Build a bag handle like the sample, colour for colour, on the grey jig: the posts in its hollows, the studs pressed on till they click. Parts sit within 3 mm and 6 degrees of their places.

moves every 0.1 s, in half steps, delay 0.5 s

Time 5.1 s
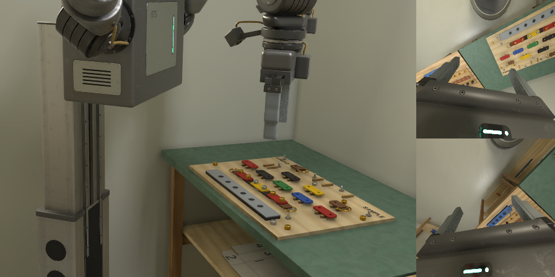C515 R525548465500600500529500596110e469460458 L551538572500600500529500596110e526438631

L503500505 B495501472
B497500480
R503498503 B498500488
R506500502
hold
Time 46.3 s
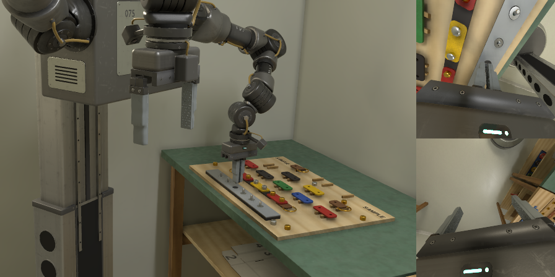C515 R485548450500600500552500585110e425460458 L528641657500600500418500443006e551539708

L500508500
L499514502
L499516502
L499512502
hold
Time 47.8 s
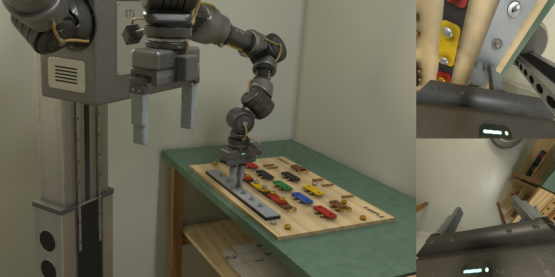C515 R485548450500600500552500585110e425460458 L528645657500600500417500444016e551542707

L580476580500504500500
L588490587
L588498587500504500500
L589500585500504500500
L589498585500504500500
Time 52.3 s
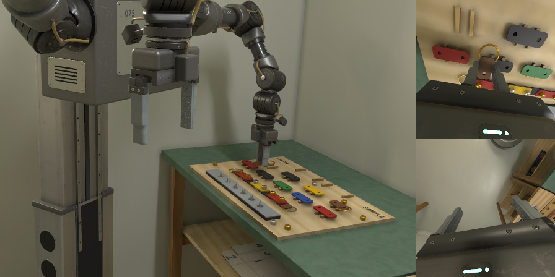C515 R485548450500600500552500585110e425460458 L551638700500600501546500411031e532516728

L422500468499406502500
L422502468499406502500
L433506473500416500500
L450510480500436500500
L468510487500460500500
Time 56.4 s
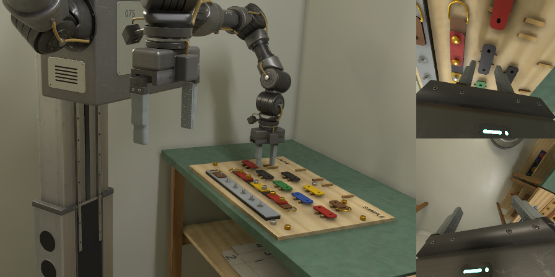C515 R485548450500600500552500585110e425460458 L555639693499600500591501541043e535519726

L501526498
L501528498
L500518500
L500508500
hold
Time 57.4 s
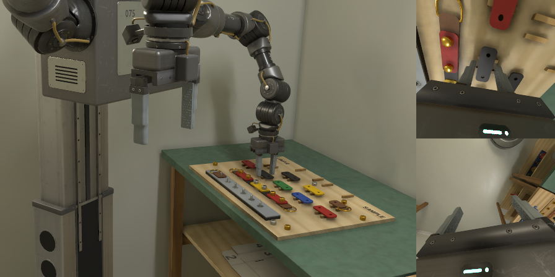C515 R485548450500600500552500585110e425460458 L555646693500600500591500541043e538524723

L500500500500500500468
hold
L498490499
L497472497
L482460483
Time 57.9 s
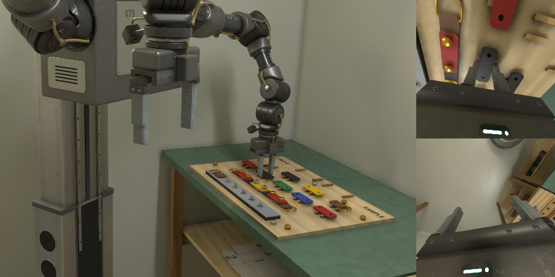C515 R485548450500600500552500585110e425460458 L555646693500600500591500541031e538524723

L459462460
L436474439
L426486430
L423496425
L425500425
L426502430
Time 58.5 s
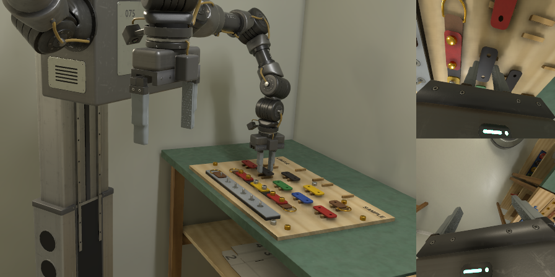C515 R485548450500600500552500585110e425460458 L554642692500600500591500541031e537522724

L433504436e531550463
L444506447
L463508461
L477508477
L490506491
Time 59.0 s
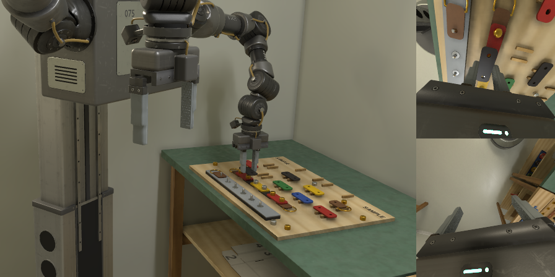C515 R485548450500600500552500585110e425460458 L537638676500600500591500541031e539526722

hold
hold
hold
L501506498
L501512498
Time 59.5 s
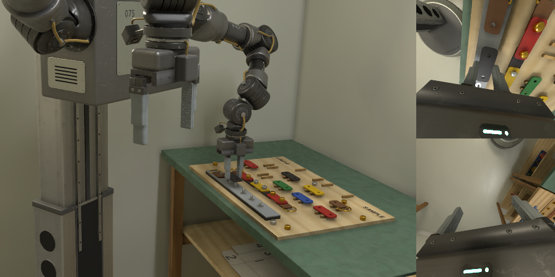C515 R485548450500600500552500585110e425460458 L525640664500600500591500541031e545536715

L501520498
L500522500
L498520499
L498516499
hold
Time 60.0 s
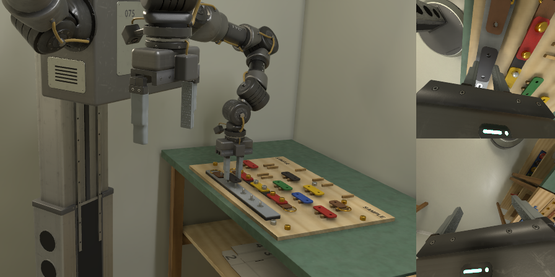C515 R485548450500600500552500585110e425460458 L525640664500600500591500541031e545537715

hold
hold
L501502502500500500510
L501502502500500500508
hold
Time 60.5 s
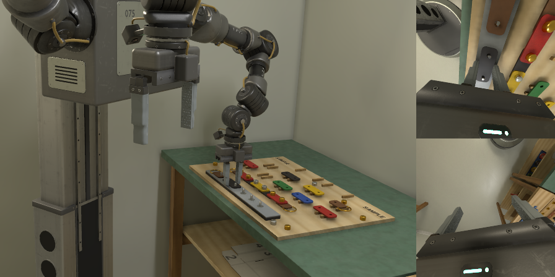C515 R485548450500600500552500585110e425460458 L525645663500600500591500541031e545540714

hold
L504490501
L507470504
L529458514
L559464533
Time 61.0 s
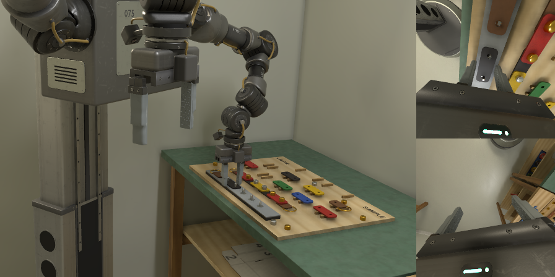C515 R484548450500600500552500585110e425460458 L525645663500600500591500541040e545540714

L586478549500500500504
L601490555
L605496556
L605500556
L603500555
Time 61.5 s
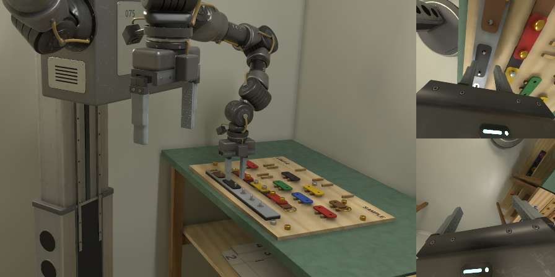C515 R485548450500600500552500585110e425460458 L529640665500600500591500541039e544536715

L604500553
L599500554
L594504551
L576512542
L555518528
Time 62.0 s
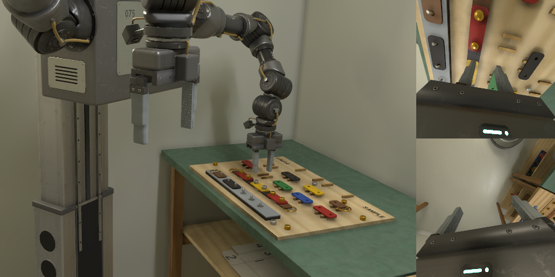C515 R485548450500600500552500585110e425460458 L553638679500600500591501541043e540525721

L531516515
L511508507
hold
hold
L500500500
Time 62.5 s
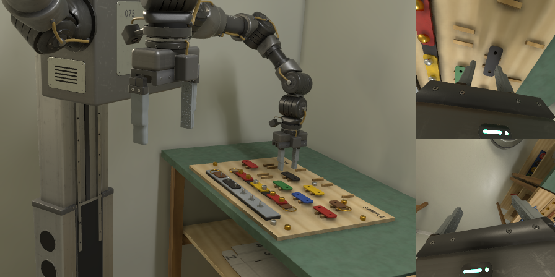C515 R485548450500600500552500585110e425460458 L574639690499600499591501541043e542525720

L500504500
L501516498
L499526498
L499526498
L501518498
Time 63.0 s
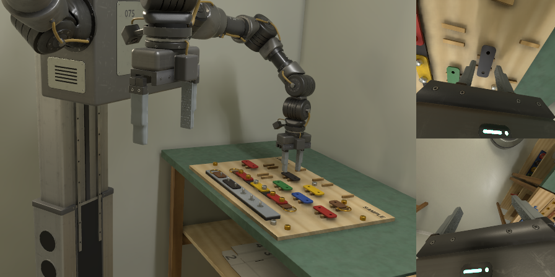C515 R485548450500600500552500585110e425460458 L577641692500600500591500541043e543527719

hold
hold
L500500500
L500500500500500500460
L500500500500500500460
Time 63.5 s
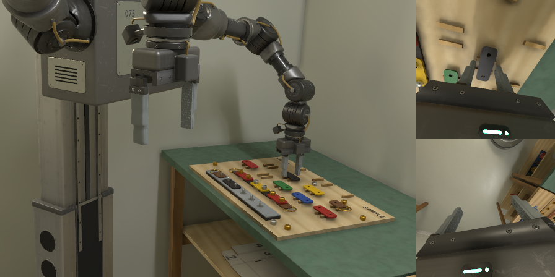C515 R485548450500600500552500585110e425460458 L577645691500600500591500541043e544530717

L498500499500500500461
hold
L498490499
L497470497
L483460479
L460464450
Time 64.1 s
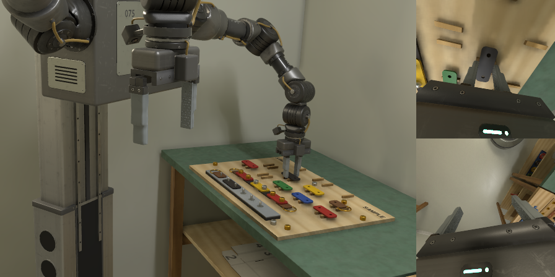C515 R485548450500600500552500585110e425460458 L577646691500600500591500541031e545530717

L441476428
L434486415e511506489
L431496412e520514479
L433500413
L432500415
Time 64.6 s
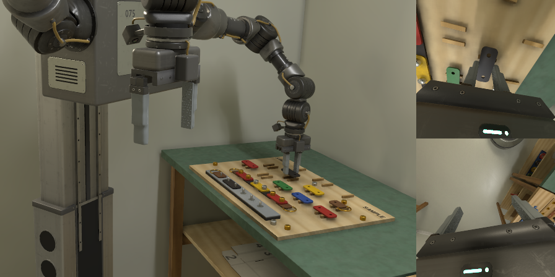C515 R485548450500600500552500585110e425460458 L576642690500600500591500541031e543528718

L430500414
L431500412
L431500412
L434502415
L438504423
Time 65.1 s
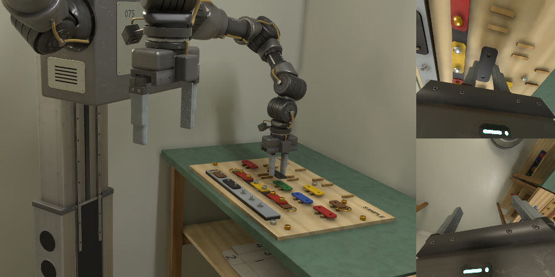C515 R485548450500600500552500585110e425460458 L561638670500600500591500541031e546529716

L449506438e532542428
L463508454
L478508473
L489506489
L496502499
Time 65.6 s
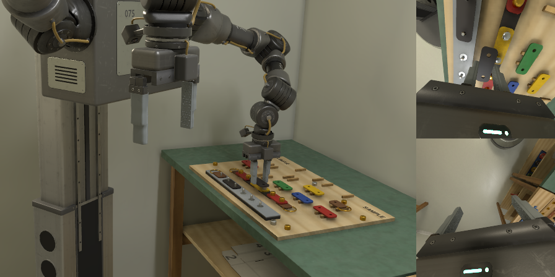C515 R485548450500600500552500585110e425460458 L544638649500600500591500541031e554541703

L500500500
hold
hold
L501506498
L501512498
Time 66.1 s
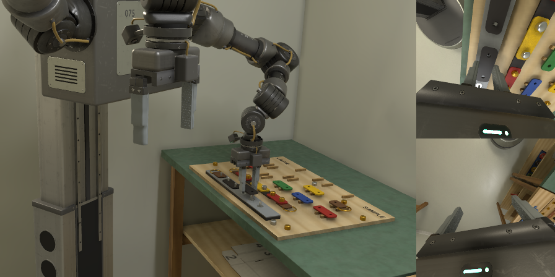C515 R485548450500600500552500585110e425460458 L536640639500600500591500541031e559548691

L501518498
L500522500
L500520500
L500516500
hold
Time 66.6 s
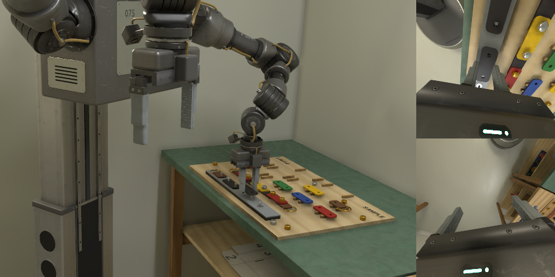C515 R485548450500600500552500585110e425460458 L536641639500600500591500541031e559548691

hold
hold
hold
L499500502500500500510
L499500502500500500508
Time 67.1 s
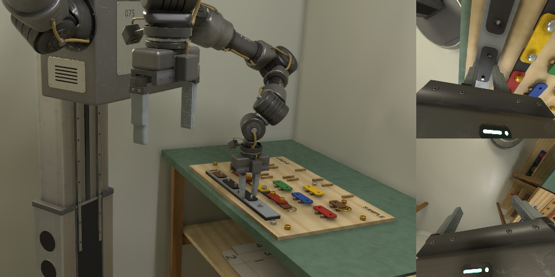C515 R485548450500600500552500585110e425460458 L536645638500600500591500541031e558551691

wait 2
L502490499
L506470500
L530460496
L567464491
L597478485500500500504
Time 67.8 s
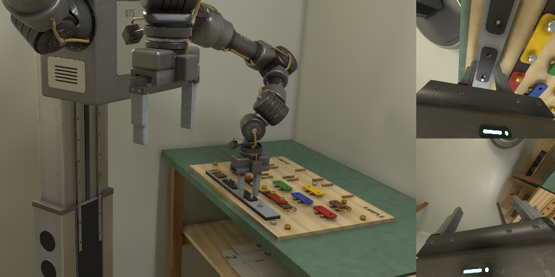C515 R485548450500600500552500585110e425460458 L536645639500600500591500541039e558551691

L612488485
L614496486
L614500486
L612500485e520484472
L614498484
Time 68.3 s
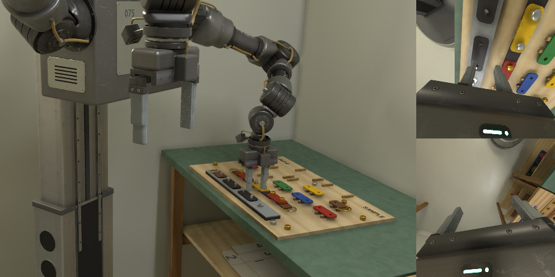C515 R484548450500600500552500585110e425460458 L544639638500600500591500541039e560546692

L614498484
L612500485
L610502485
L601506486
L584510490
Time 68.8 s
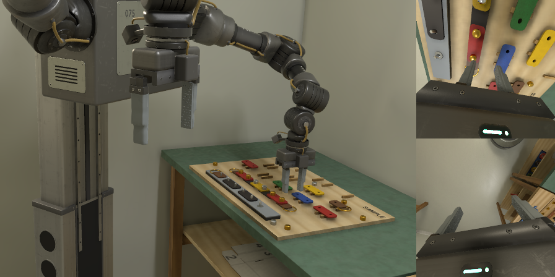C515 R485548450500600500552500585110e425460458 L572638634499600500591501541043e563542688

L558516493
L532516498
L513510499
hold
hold
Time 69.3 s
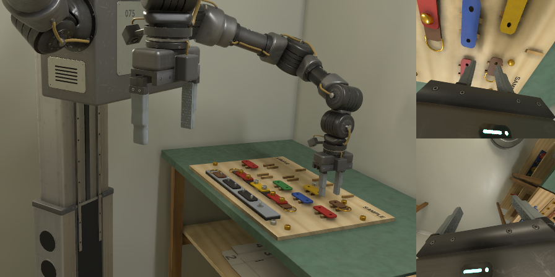C515 R485548450500600500552500585110e425460458 L598639631499600500591501540043e569541677

hold
L498514499
L498526499
L498528499
L500520500
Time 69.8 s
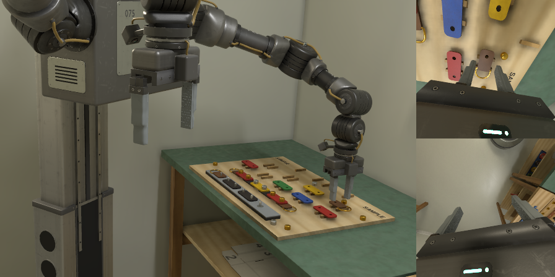C515 R485548450500600500552500585110e425460458 L604641630500600500591500540043e570542670

hold
hold
hold
L499500502500500500460
L500500500500500500460
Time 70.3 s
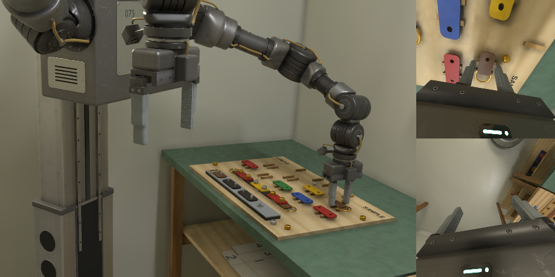C515 R485548450500600500552500585110e425460458 L604645630500600500591500541043e570545669

L500500500500500500460
L500500500500500500464
hold
hold
L496488499
L492468498
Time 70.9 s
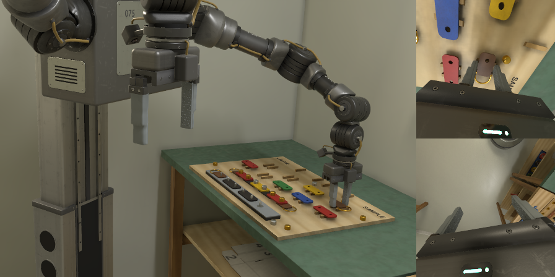C515 R485548450500600500552500585110e425460458 L604646630500600500591500541031e569545669

L469456493
L433462486e496480536
L400476479e492490535
L388490477
L384498476
L385500474
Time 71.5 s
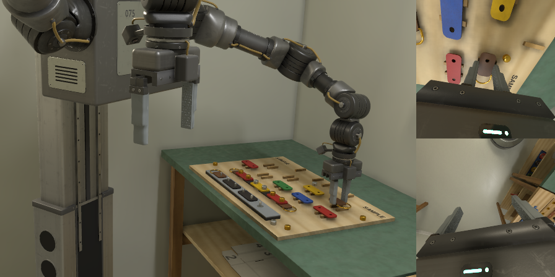C515 R485548450500600500552500585110e425460458 L603643630500600500591500541031e570544670

L385500474
L387500475
L389502474e504514470
L397502476e509508459
L414506480e507512460
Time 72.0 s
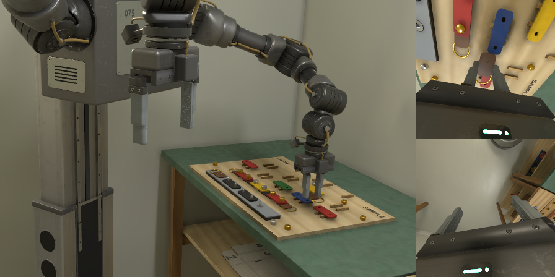C515 R485548450500600500552500585110e425460458 L579638624500600500591500541031e568543678

L437510487e502518469
L463510492e499516481
L482506497
hold
hold
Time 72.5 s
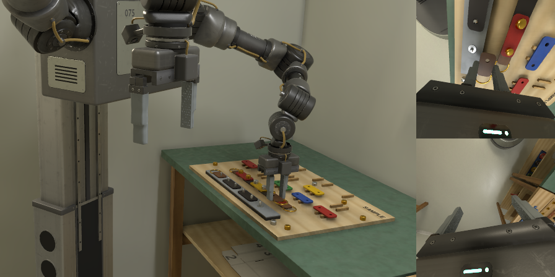C515 R485548450500600500552500585110e425460458 L552639618500600500591500541031e568547673

hold
L502504499
L502512499
L500520500
L500522500
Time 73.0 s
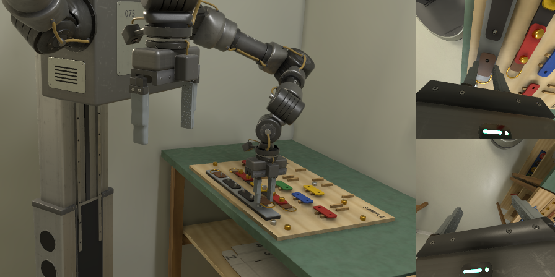C515 R485548450500600500552500585110e425460458 L545640617500600500591500540031e568550669

L499520502
L500514500
L498508499
hold
hold
hold
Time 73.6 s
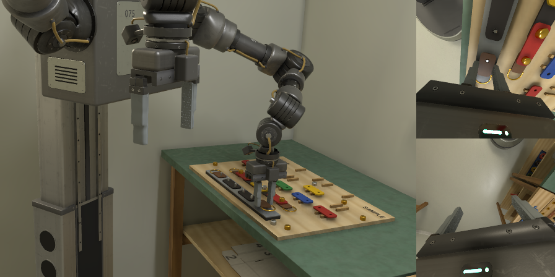C515 R485548450500600500552500585110e425460458 L546643617500600500591500541031e567551669

L500500500500500500510
L500500500500500500508
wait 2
L502490501
L506470500
L529460500
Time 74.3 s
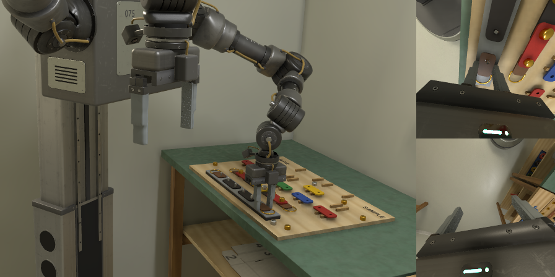C515 R485548450500600500552500585110e425460458 L546645617500600500591500541031e566553669

L567464498
L596478497500500500504
L611488497
L613496498
L613500498500502500500e510480486
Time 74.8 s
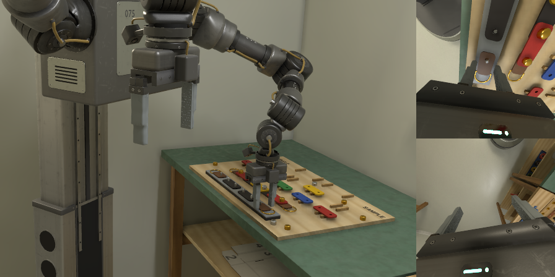C515 R485548450500600500552500585110e425460458 L546643617500600500591500541039e567551669

L609502497e512480478
L601504497501502498500
L582510498
L556516499
L532516498
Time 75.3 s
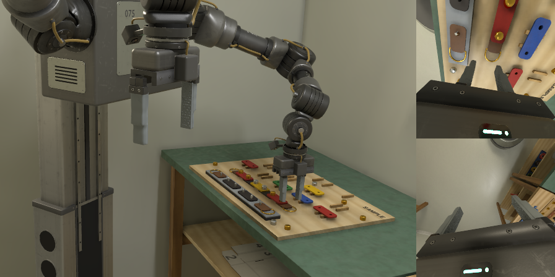C515 R485548450500600500552500585110e425460458 L567638616499600500591501541043e569544671

hold
hold
hold
hold
hold
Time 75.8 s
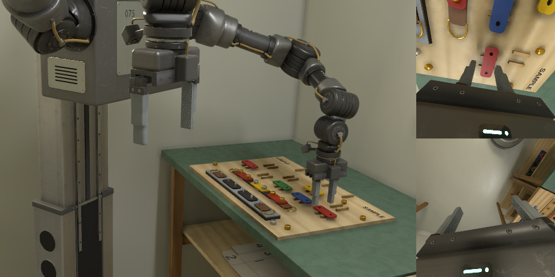C515 R485548450500600500552500585110e425460458 L589640615500600500592500539043e571542666

L500516500500498500500
L500528500500496500500
L498528501
L500518500
hold
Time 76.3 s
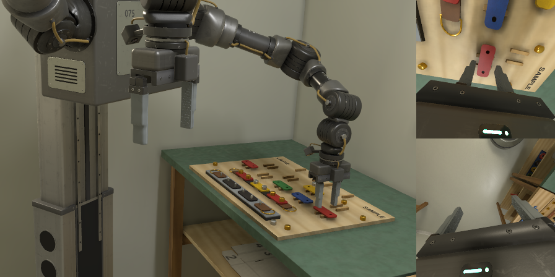C515 R485548450500600500552500585110e425460458 L591641615500600500592500539043e571542665

hold
L499500502
L499500502500500500460
L499500502500500500460
L500500500500500500460
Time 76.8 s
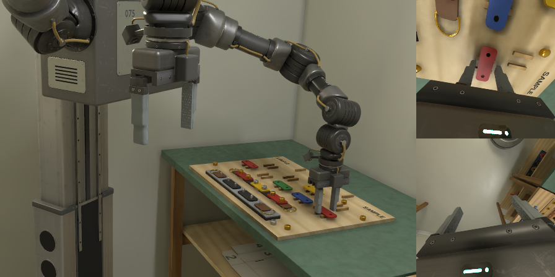C515 R485548450500600500552500585110e425460458 L591646615500600500591500541043e571545664

hold
L496488501
L491468502
L467456507
L429462516
